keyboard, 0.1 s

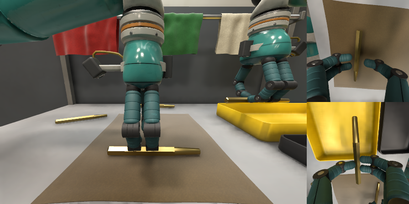R 236 56 255, 0 100 0, 0 0 -100, 8, tips 0 -14 130, 12 12 130, -12 11 131. L -14 102 169, 1 100 0, -2 0 100, 25, tips 0 22 130, 12 -20 130, -12 -20 131. Base. Head 0 13. Camera 133, 0 22 98, 100 0 0

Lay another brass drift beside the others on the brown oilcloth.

R> a12 f1 s6 x8 L> a12 r3 w5 q1
